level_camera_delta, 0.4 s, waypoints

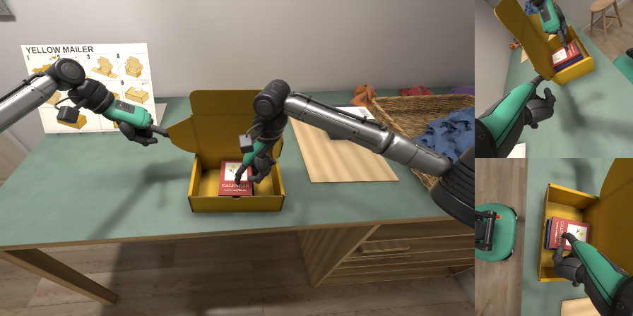R 84 426 321, 51 80 -30, -70 60 40, 0, tips 30 83 85, 27 142 98, 5 40 64, -10 38 59, -15 30 75. L -255 393 419, -10 100 -1, -96 -10 -25, 0, tips 30 -83 86, 25 -143 98, 5 -40 64, -10 -38 58, -13 -30 80. Base. Head 0 41. Camera 1339, 0 72 69, 100 0 0

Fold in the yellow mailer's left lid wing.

R501506500497500495500t500500500i498501499m500500500r500499500l504501498 L534500465499489499500t501500501i506499499m500500500r500501501l502500498 B500500500
